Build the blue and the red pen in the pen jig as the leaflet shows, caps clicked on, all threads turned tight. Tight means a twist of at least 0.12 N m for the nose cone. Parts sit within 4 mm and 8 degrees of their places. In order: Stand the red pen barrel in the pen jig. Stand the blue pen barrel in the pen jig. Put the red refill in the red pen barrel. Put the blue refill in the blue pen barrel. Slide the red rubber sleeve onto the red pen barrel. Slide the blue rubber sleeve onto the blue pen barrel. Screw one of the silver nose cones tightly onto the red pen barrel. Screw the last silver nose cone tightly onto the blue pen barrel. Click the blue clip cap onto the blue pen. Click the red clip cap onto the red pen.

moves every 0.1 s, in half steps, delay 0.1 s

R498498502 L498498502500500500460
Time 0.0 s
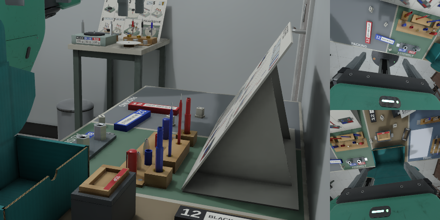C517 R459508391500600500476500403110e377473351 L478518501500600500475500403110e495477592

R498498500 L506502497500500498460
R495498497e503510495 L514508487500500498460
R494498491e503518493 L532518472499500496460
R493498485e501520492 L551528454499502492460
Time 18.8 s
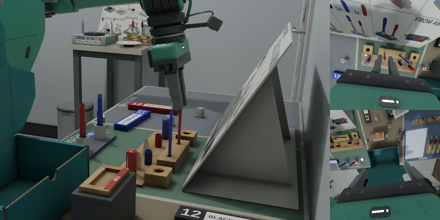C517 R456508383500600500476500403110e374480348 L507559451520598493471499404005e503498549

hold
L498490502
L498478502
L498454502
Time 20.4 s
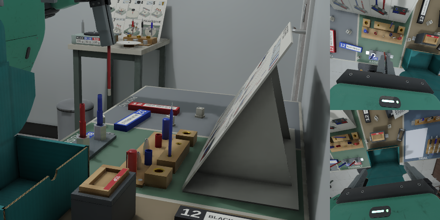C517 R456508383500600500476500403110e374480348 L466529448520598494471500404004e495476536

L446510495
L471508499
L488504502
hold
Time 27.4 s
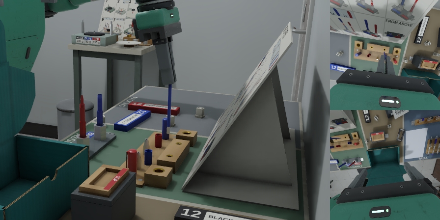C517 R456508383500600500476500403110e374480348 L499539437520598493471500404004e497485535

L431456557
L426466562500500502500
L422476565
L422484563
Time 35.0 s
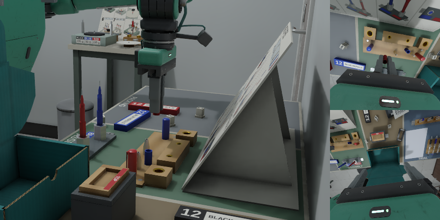C517 R456508383500600500476500403110e373480348 L493558456500600499471499404013e504498550

L423432479e488460466
L412448475e484460456
L408460474
L404474473
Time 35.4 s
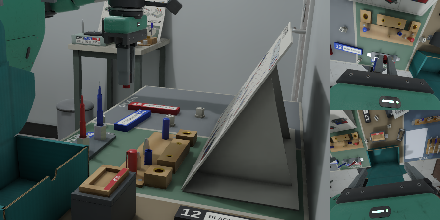C517 R456508383500600500476500403110e374480348 L475546451500600500471500404013e500490541

L410484476
L432498482
L455506490
L479506498
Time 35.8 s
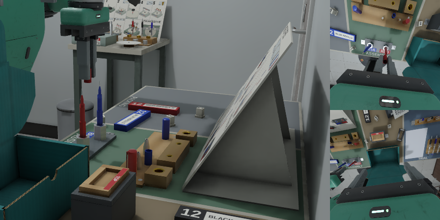C517 R456508383500600500476500403110e374480348 L460545447500600500471500404013e497488533

hold
hold
hold
L496516501
L496534501
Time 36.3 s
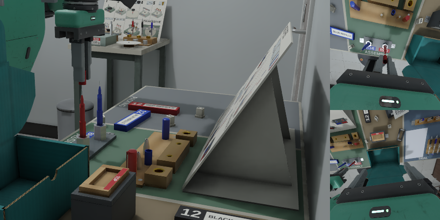C517 R456508383500600500476500403110e374480348 L459546447500600500471500404013e497489532

L496540503
L499538504
L498526502498500500500
L498516502e499504496
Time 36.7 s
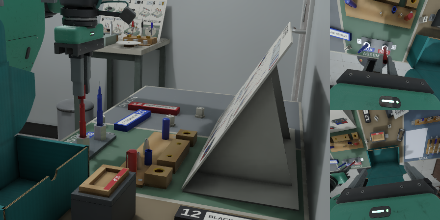C517 R456508383500600500476500403110e374480348 L459554447500600500471500404013e498494532

L498510502e500500498
L498508502
hold
hold
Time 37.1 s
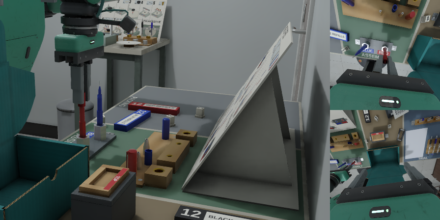C517 R456508383500600500476500403110e374480348 L459557447499600499471499404014e498494532

hold
L498508502
L498518502
L498526502
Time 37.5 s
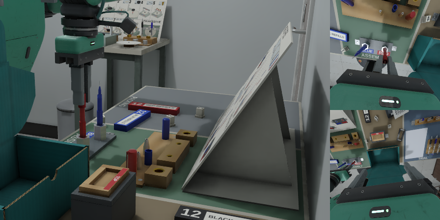C517 R456508383500600500476500403110e374480348 L459558447499600499471499404014e499495531

L498530502
L498524502
L496512503
L498504502
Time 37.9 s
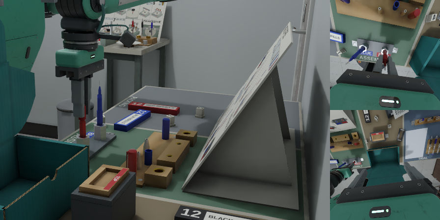C517 R456508383500600500476500403110e374480348 L459564447499600499471499404014e499498531

L498502502500500500512
hold
hold
hold
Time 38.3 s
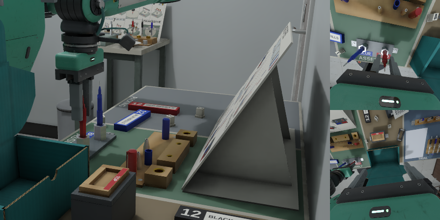C517 R456508383500600500476500403110e374480348 L459565447499600499471499404026e499498531

L498496502
L498480502
L498462502
L500436502
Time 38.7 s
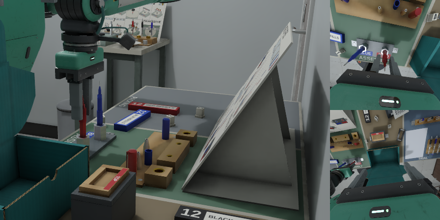C517 R456508383500600500476500403110e374480348 L459562447499600499471499404026e499496531

L502422502
L514436498500496500500
L533466492500490500500
L562498481500482500500e500500500
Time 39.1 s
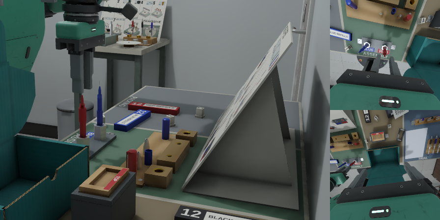C517 R456508383500600500476500403110e374480348 L461549446499600499473499404026e498491533

L584520473500474500500e501512496
L592538469500470500500e502526489
L588550470500470498500e501534482
L579562474500470498500e500542480
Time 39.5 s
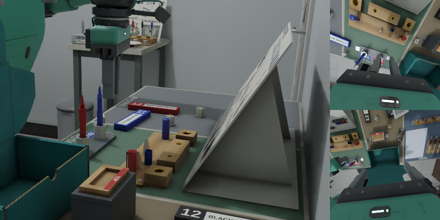C517 R456508383500600500476500403110e374480348 L479554439499600500492499400026e498495531

L569568479500472498500e498540478
L546558486500476498500e499536482
L523540494500482498500e498524490
L508520499500490500500e499514492
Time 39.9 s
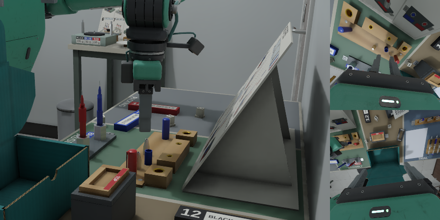C517 R456508383500600500476500403110e374480348 L491567435499600500511500401026e498502528

L500506502
hold
hold
L498512502498500498500
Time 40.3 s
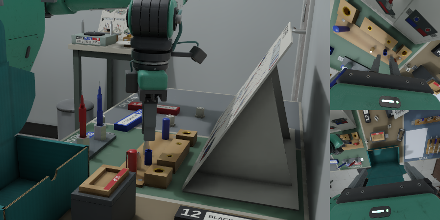C517 R456508383500600500476500403110e373480348 L492569435499600500514500401026e498502528

L500528502
L498544502
L498548500
L498538500
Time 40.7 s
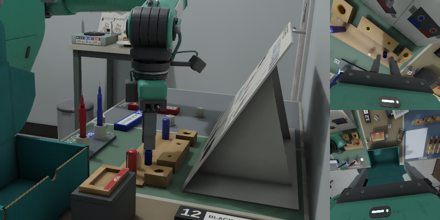C517 R456508383500600500476500403110e374480348 L492576434500600499514499401026e498507527

L498522502
hold
L498502502
L498500502500500500486
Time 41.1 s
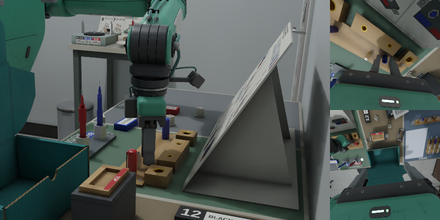C517 R456508383500600500476500403110e374480348 L492581434500600499514499401026e498509527

hold
hold
hold
L498494502
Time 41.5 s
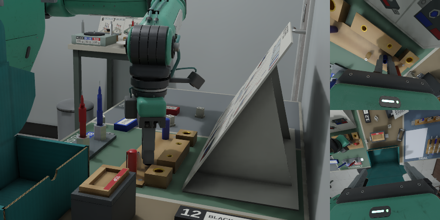C517 R456508383500600500476500403110e374480348 L492581434500600499514499401013e498510527

L498480502
L500462502
L501432504e498462502
L497406507e497444509
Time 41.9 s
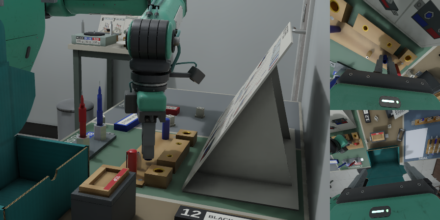C517 R456508383500600500476500403110e374480348 L492575434500600499514499401013e498505528

L483398519
L468406536
L453420553
L443432565
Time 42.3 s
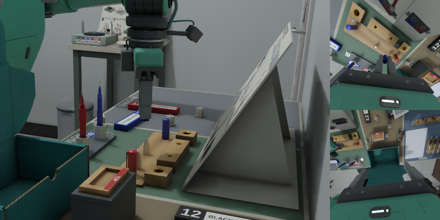C517 R456508383500600500476500403110e374480348 L488555440500600499514499401013e499493535

L434448573e506460556
L429460578
L429476578
L432488573
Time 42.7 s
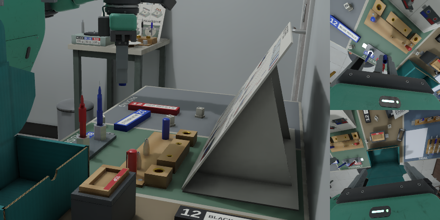C517 R456508383500600500476500403110e374480348 L474545455500600499514499401013e501486547

L447502558
L464508537
L483508517
L493504507
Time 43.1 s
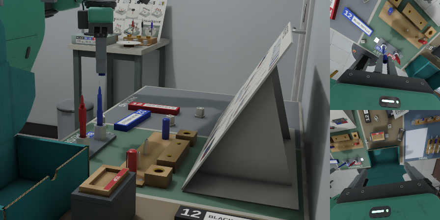C517 R456508383500600500476500403110e374480348 L465545466500600499514499401013e501486552

hold
hold
L498514502
L496532503
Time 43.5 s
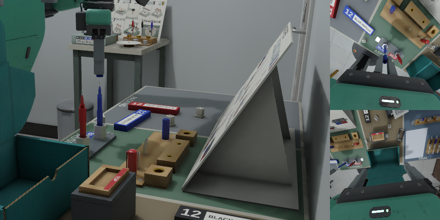C517 R456508383500600500476500403110e374480348 L464546466500600500514500401013e501486552

L496540501
L498538500
L498526502
L498516502e502506500
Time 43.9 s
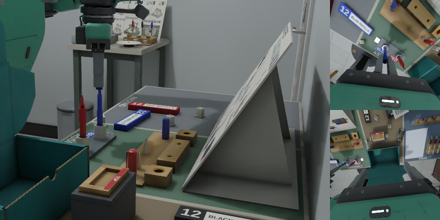C517 R456508383500600500476500403110e374480348 L464554466500600500514500401013e502491551

L498510502e500500498
L498508502
hold
hold
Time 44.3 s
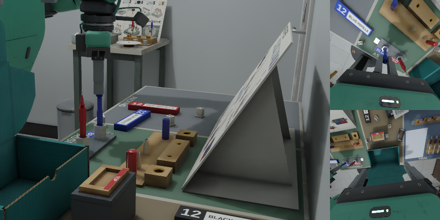C517 R456508383500600500476500403110e374480348 L464557466500600500514500401014e502491551

hold
hold
L498500502
L498508502
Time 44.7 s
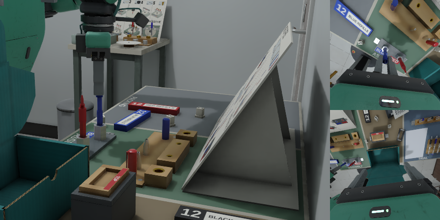C517 R456508383500600500476500403110e374480348 L464557466500600500514500401014e502491551

L498518502
L498526502
L498530502
L496524503
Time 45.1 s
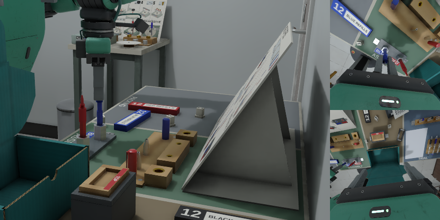C517 R456508383500600500476500403110e374480348 L464561466500600500514500401014e503494550

L498514502
L498506502
L498502502500500500512
hold
